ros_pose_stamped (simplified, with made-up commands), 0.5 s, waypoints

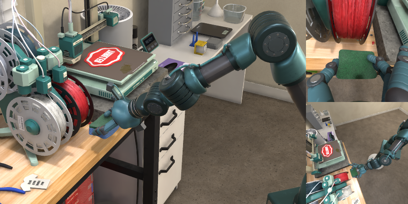R 625 -346 95, 49 -62 -61, -70 -70 15, 67, tips 0 -48 144, 35 92 138, 12 31 146, -12 43 146, -35 93 138. Camera 922 979 960, -28 -82 -50, -95 31 2
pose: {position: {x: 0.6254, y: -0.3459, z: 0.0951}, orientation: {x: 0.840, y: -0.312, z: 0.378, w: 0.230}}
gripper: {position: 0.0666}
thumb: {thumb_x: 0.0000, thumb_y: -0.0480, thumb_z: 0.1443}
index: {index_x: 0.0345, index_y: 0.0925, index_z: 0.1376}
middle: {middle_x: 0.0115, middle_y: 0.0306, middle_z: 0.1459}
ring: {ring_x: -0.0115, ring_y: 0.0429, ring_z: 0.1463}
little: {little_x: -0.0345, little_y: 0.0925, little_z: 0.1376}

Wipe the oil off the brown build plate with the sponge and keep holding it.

pose: {position: {x: 0.5674, y: -0.4003, z: 0.1738}, orientation: {x: 0.842, y: -0.312, z: 0.374, w: 0.233}}
gripper: {position: 0.0497}
thumb: {thumb_x: 0.0000, thumb_y: -0.0417, thumb_z: 0.1443}
index: {index_x: 0.0345, index_y: 0.0925, index_z: 0.1366}
middle: {middle_x: 0.0115, middle_y: 0.0294, middle_z: 0.1459}
ring: {ring_x: -0.0115, ring_y: 0.0363, ring_z: 0.1464}
little: {little_x: -0.0345, little_y: 0.0925, little_z: 0.1366}
